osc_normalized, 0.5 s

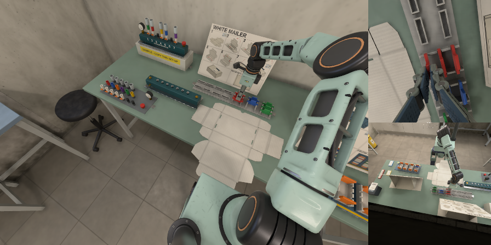R 619 155 65, 0 -1 -100, 100 -1 0, 5. Base. Camera -20 168 702, 45 25 -86, 48 -88 0

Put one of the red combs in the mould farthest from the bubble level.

[-0.177, -0.373, 0.309, 0.000, 0.000, 0.000, 1.00, 0.000, 0.000, 0.000]
